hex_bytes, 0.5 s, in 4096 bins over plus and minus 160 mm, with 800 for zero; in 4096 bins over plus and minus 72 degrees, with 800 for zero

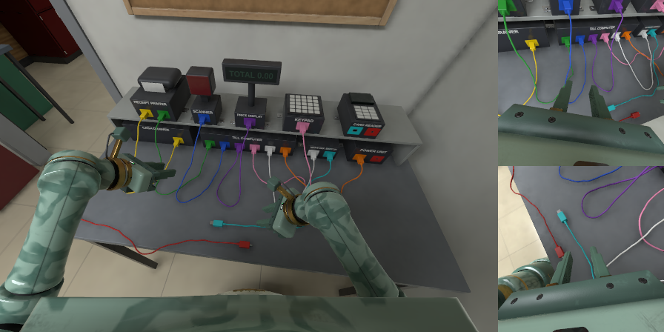R 44 522 213, -50 83 23, 40 -1 91, 34. L -231 431 310, 37 72 59, 85 0 -53, 33. Base. Head 0 53. Camera 628, 0 80 60, 100 0 0

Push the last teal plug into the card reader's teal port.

800800800800800800B1A800800800800800800B2E8008018CF800800
